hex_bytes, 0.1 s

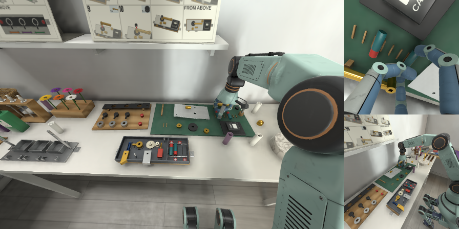R 265 436 443, 0 100 0, -100 0 3, 42, tips 0 18 121, 31 16 148, -31 15 149. Base. Head 3 45. Camera 468, 0 71 70, 100 0 0

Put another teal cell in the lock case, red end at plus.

84C82A7D9800800800CF8800800800800800800800800800800800800800800
